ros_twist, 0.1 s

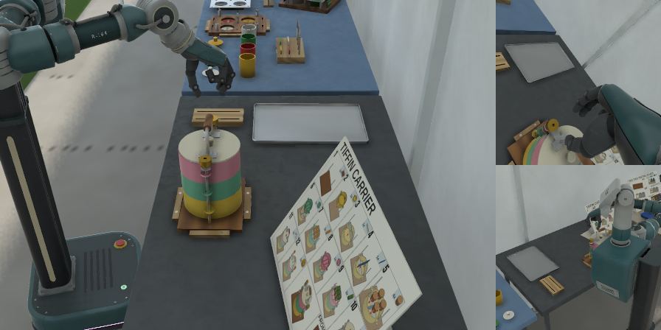R 421 -388 283, 1 0 -100, 98 18 0, 39, tips 15 20 124, 23 74 125, 6 74 126, -10 40 66, -21 39 59. Base. Camera 250 -1507 867, 18 80 -58, 97 -23 -1

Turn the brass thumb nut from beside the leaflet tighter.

twist: {linear: {x: -0.060, y: -0.218, z: 0.040}, angular: {x: -0.02, y: -0.02, z: -0.04}}
gripper: {position: 0.039}
thumb: {thumb_x: 0.000, thumb_y: 0.000, thumb_z: 0.000}
index: {index_x: 0.000, index_y: 0.000, index_z: 0.000}
middle: {middle_x: 0.000, middle_y: 0.000, middle_z: 0.000}
ring: {ring_x: 0.000, ring_y: 0.000, ring_z: 0.000}
little: {little_x: 0.000, little_y: 0.000, little_z: 0.000}
cmd_vel: {linear: {x: 0.000, y: 0.000}, angular: {z: 0.00}}
